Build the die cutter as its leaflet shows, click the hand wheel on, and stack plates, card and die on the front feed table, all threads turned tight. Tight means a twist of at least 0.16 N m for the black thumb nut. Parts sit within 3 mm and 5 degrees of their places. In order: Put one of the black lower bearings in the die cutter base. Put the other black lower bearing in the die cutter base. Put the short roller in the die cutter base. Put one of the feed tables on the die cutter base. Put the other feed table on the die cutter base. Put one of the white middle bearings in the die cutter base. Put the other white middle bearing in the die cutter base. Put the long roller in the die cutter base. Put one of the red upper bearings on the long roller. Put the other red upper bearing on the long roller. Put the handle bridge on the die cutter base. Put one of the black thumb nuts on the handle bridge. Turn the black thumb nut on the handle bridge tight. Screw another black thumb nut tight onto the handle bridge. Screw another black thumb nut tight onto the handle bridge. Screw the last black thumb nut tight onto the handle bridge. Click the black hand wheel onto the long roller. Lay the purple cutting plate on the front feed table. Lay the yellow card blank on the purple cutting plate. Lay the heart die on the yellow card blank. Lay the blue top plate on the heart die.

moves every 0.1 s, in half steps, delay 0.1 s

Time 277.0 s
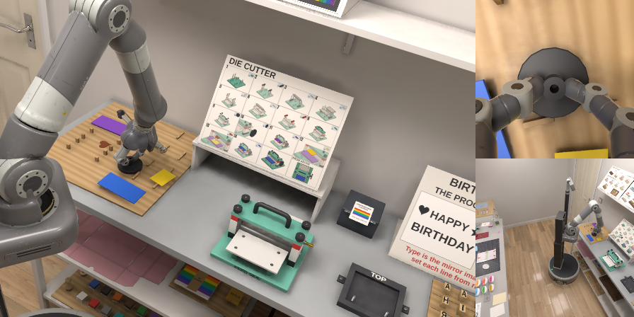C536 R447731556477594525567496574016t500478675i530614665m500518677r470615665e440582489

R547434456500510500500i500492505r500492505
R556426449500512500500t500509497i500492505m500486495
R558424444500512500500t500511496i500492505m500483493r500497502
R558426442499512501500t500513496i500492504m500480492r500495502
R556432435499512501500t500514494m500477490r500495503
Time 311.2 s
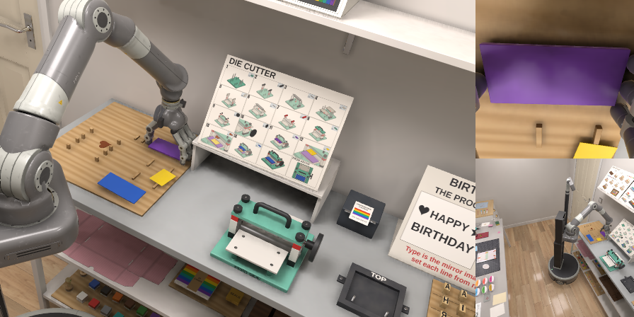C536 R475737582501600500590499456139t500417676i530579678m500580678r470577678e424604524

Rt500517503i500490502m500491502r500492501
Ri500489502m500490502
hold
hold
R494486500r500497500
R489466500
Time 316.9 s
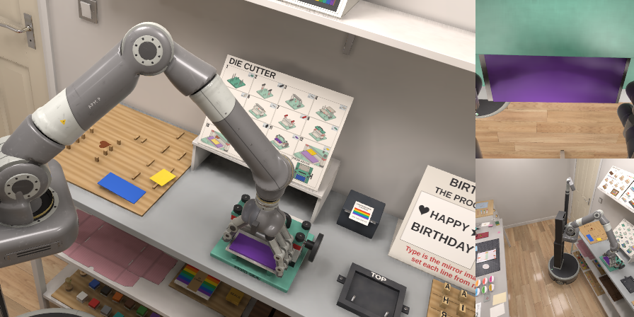C536 R546725463502600500588498453152t500410676i530588678m500588678r470587678e468596478

R497484497
R496470493
R495464490
R494468489
R497480492
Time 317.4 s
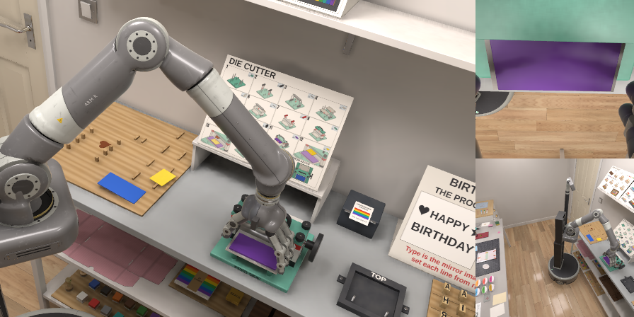C536 R545719461502600501588498453152t500410676i530588678m500588678r470587678e464592476

hold
hold
hold
hold
hold
Ri500502499r500503499
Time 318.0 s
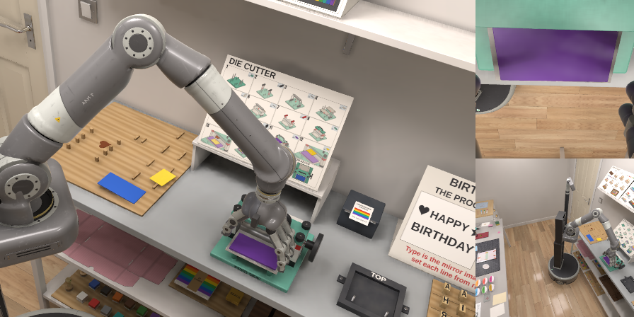C536 R545717460502600500588498453152t500410676i530588678m500588678r470587678e464592476

Ri500511496m500501500r500512496
Rt500498500i500520491m500502500r500520491
Ri500525487m500502500r500524487
Rt500498500i500524485m500502500r500523486
Ri500518487r500519487
Ri500511491r500512491
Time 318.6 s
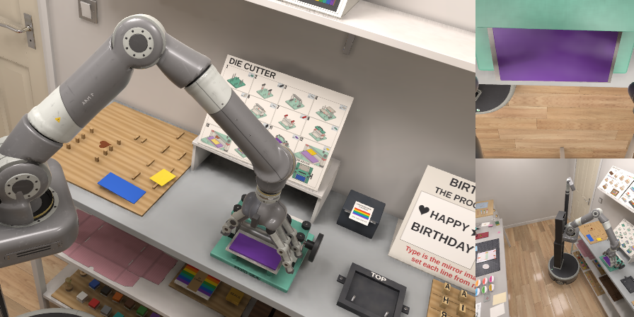C536 R545717460502600500588498453152t500407675i530616663m500590678r470616664e464592476

hold
Ri500503498
R492498506t500509500m500491500
R481496515500502500500t500513500m500488500
R458496530500512500500t500512500m500488500
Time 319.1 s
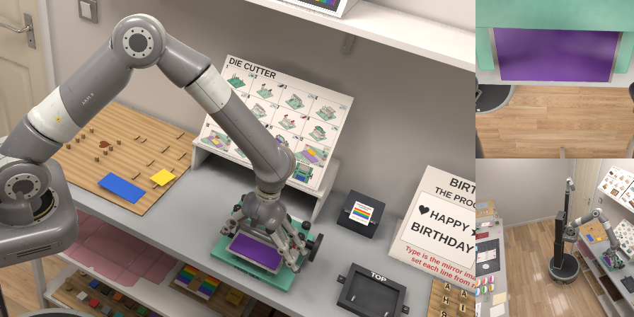C536 R543717462502600501588498453145t500415676i530625656m500583678r470624657e462590477

R432498549499532501500t500510500m500489500
R414498562499542501500t500508500m500489500
R407500569499542501500t500507500m500489500
R407502572499542501500t500506500m500489500
R410506575500542503500t500506500m500489500
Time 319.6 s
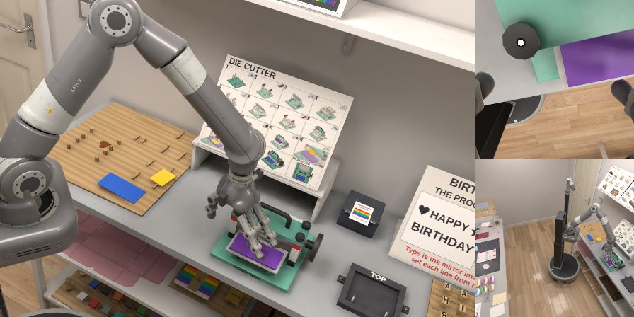C536 R523717477502600499568498427118t500426676i530625657m500568678r470625657e445583486

R416508583501542501500t500507500m500489500e435490540
R425510589501540501500t500508499m500489500
R437512600500540503500t500508499m500488500
R451516605500540503500t500509500m500488500
R458520606500538503500t500509500m500488500
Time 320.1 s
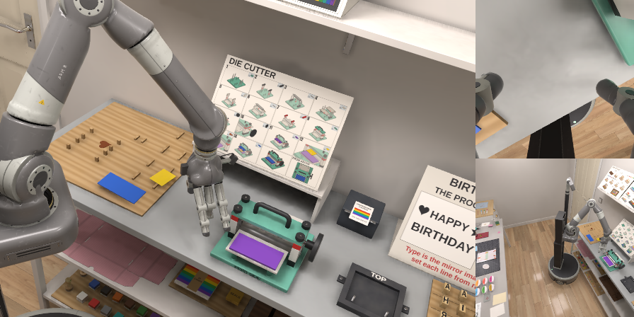C536 R502719502501600499533499406091t500436676i530625657m500551678r470625657e429583499

R455522606501538501500t500509500m500488500
R449522601500538500500t500509500m500489500
R443522592501536501500t500509500m500495500
R450520574503530500500t500511500m500496500
R463514548501522499500t500512500
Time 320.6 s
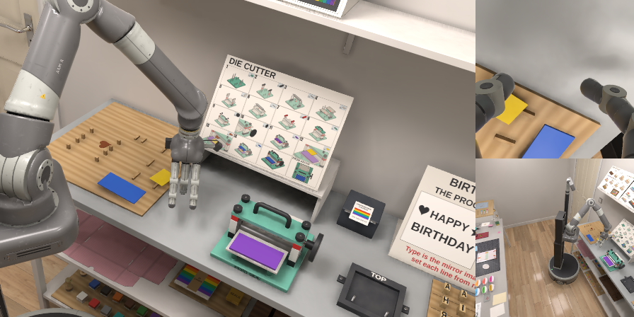C536 R489726530500600499497499400065t500448676i530625657m500537678r470625657e417591513

R480506525501512501500t500512500
R493502510501504501500t500501500m500498500
Rt500503499i500498501m500492498r500498502
Rt500504500i500499500m500499500r500500499
Rt500505499i500499500m500495499r500499500
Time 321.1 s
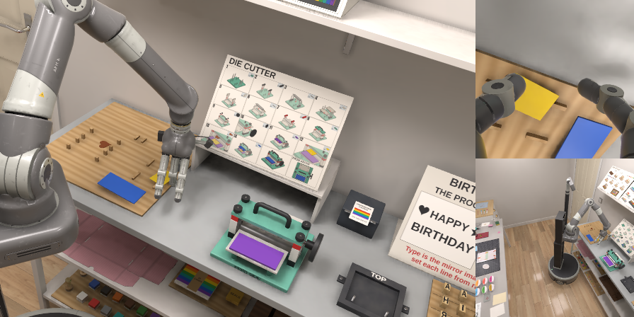C536 R485727535500600500489500401051t500458676i530623658m500531678r470624658e415592515

Rt500503500i500502499m500504501r500501499
Rt500503500r500503497
Rr500503497
Rr500505496
hold
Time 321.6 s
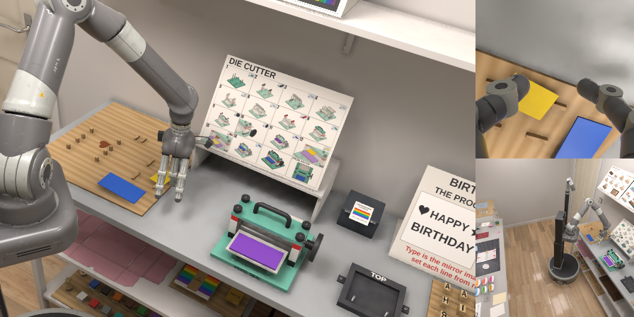C536 R485727535500600500489500401048t500463676i530625657m500534678r470620661e415592514

Rr500505496
hold
R500508500
R500522500
R501536499
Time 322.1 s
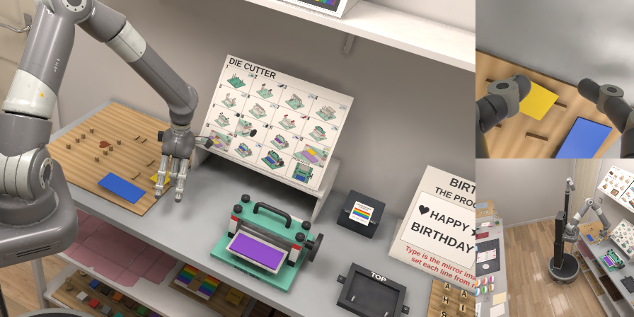C536 R485728535500600500489500401048t500463676i530625657m500534678r470625657e416593516

R501542499501500499500
R497536497
R490520499
R482508502
R473502502
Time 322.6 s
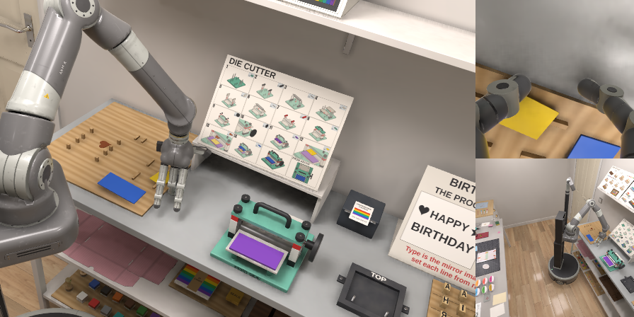C536 R484737535500600500489500401048t500463676i530625657m500535678r470625657e417596518

R470500502
R470500502
R470500502
R469500504
R469498504
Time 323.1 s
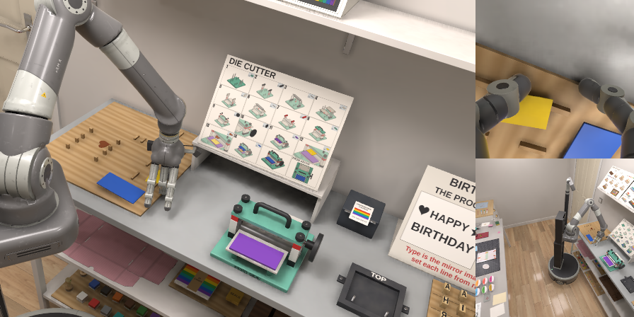C536 R476737536500600500490500401050t500463676i530625657m500536679r470625657e412594517

R470494502m500497499
R482478502
R499452501
R510444498
R510454498m500501500
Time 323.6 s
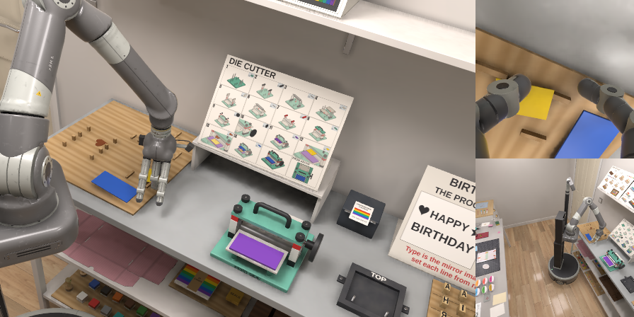C536 R472730537501600501490501401048t500463676i530625657m500534678r470625657e407588512

R507472498
R504488501
hold
hold
hold
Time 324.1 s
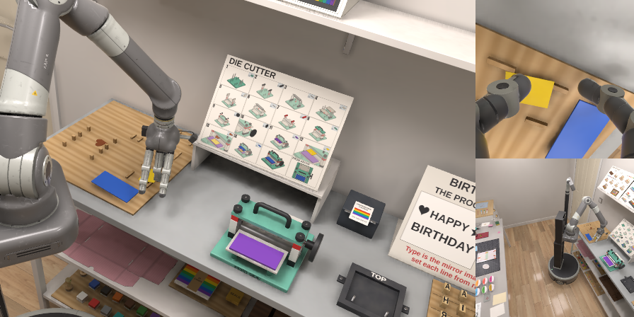C536 R473725536500600500489500401048t500463676i530625657m500535678r470625657e407587510

R500504514
R504510534500502500500
R507516556500504500500
R508522571500504500500
R508530565500504500500
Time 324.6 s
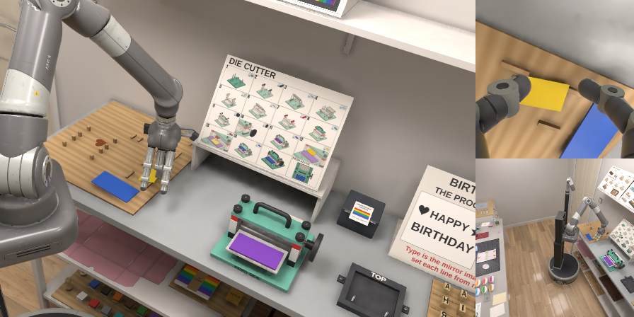C536 R475727546500600500487500401048t500463676i530625657m500535678r470625657e407594518

R507538548
R504538525
R500532506
R490518499
R480506501500500500500
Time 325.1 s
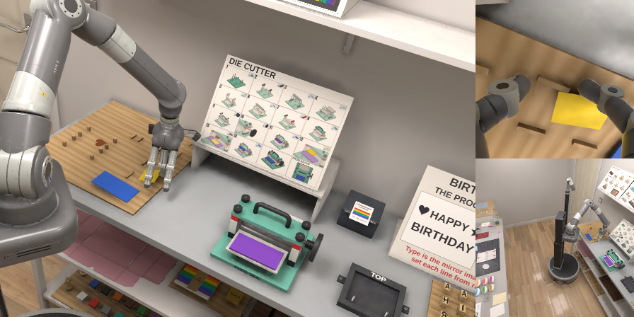C536 R475737554500600500486500401048t500463676i530625657m500535678r470625657e409601524

R475500504
R475500504
R476498502
R479494502
R492472500
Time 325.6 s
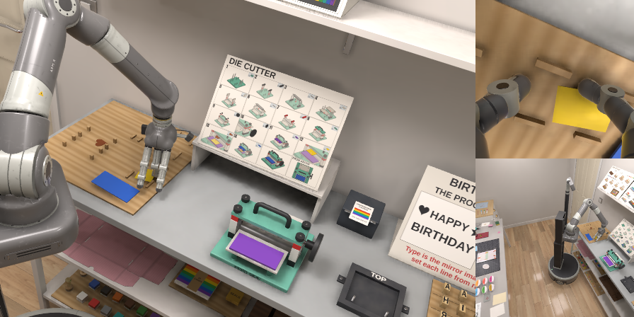C536 R469737555500600500486500401048t500463676i530625657m500535678r470625657e404600523

R506450500
R511450497
R510462498
R506480500
hold
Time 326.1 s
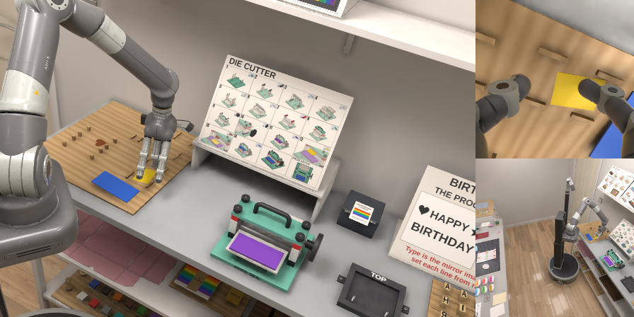C536 R470726555500600500486500401048t500463676i530625657m500535678r470625657e403594518

hold
R500490500500490500500t500498500m500502500
R499478499500478500500
R497462497500460500500
R497450497500444500500
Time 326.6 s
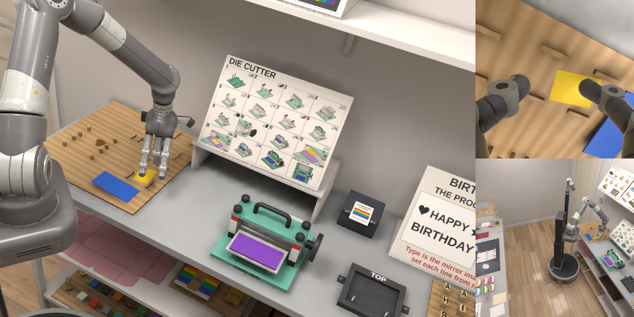C536 R470722555500600500499500400051t500462676i530625657m500536678r470625657e403591514

R497442497500436500500e507462457
R498440496500434500500e509464456
R498442496499434501500
R497446497499434501500
R497452497500434500500
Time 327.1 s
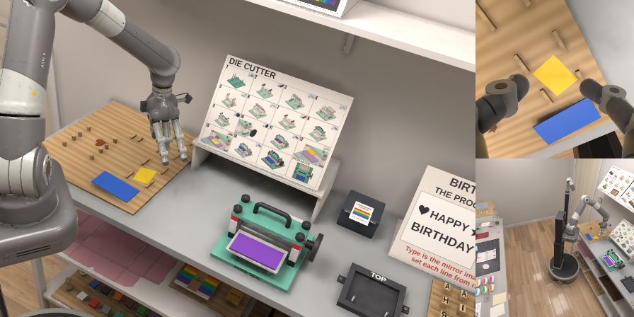C536 R469706554500600500558500418052t500461676i530625657m500537678r470625657e406580501

R496456496500434500500
R494456495499436501500
R491458492499436501500
R478470482500436500500
R468486473500436500500
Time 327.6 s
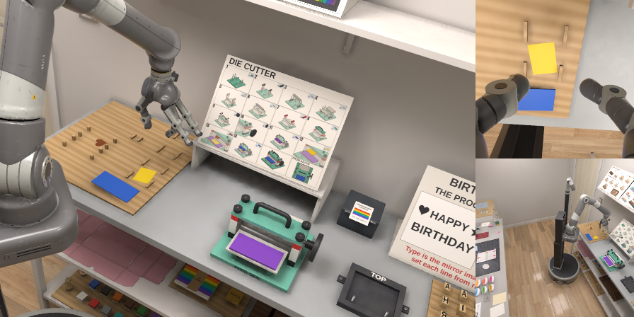C536 R467694552500600500595500470052t500461676i530625657m500537678r470625657e409574488

R477514478499438501500
R488538489499438501500
R496548496499436501500
R497546497500434500500
R498546496500434500500
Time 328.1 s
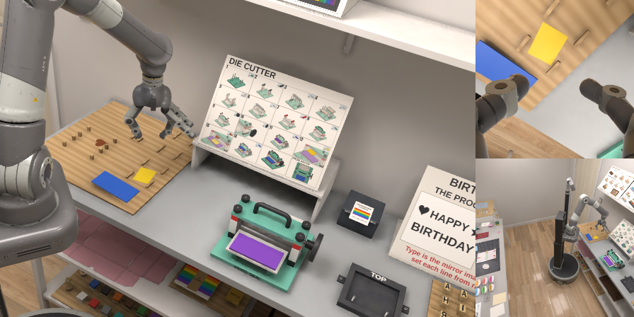C536 R462702548500600500595500532052t500461676i530625657m500537678r470625657e412574488

R499550499500434500500
R500554500501434501500e516516526
R500558497501434501500
R499558499500436500500
R500554500501440499500
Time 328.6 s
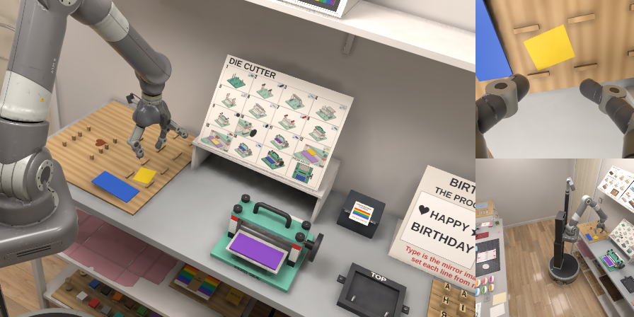C536 R462717548499600500556501583052t500461676i530625657m500537678r470625657e418578496

R500540500501456499500
R501524499500472500500
R501512499500486500500
hold
hold
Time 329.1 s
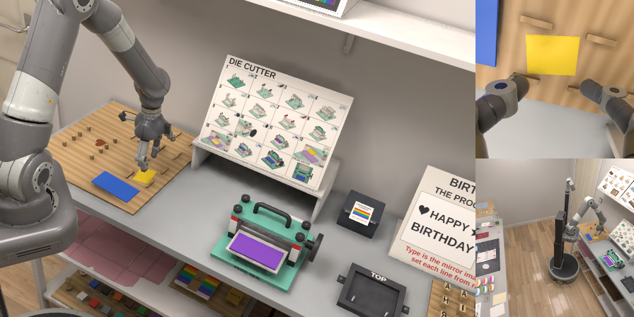C536 R462725548500600499527501596052t500461676i530625657m500537678r470625657e422581498

hold
R499516499
R500534497501502501500
R500546497
R501550499
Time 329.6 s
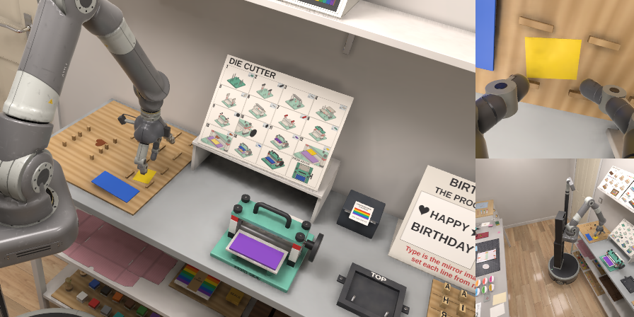C536 R462730548499600500529500596052t500461676i530625657m500537678r470625657e424583502

R499538499501500499500
R500522500
hold
R500502500
hold
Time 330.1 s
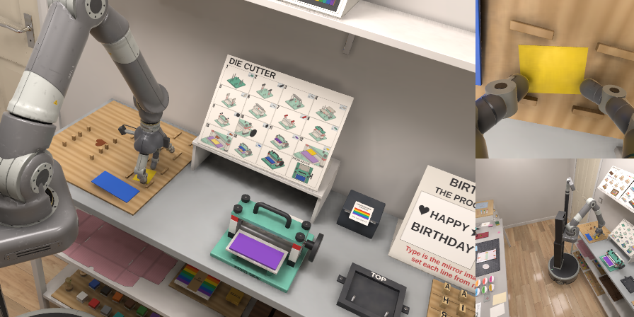C536 R462737548500600500529500596052t500461676i530625657m500537678r470625657e426586505

hold
Rt500505500m500496500
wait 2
Rt500505500m500496500
Rt500505500m500496500
Rm500496500
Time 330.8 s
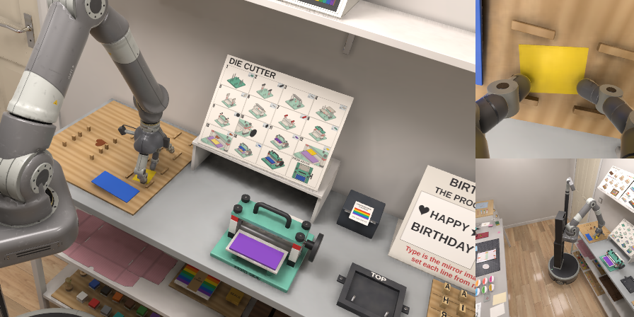C536 R462737547500600500529500596046t500463676i530625657m500532678r470625657e426586505

Rt500505500m500496501
Rt500502500m500499500
Rt500505499i500498502m500495499r500497502
Rt500507498i500493506m500493498r500493506
Ri500492507r500493506
Ri500492507r500492506
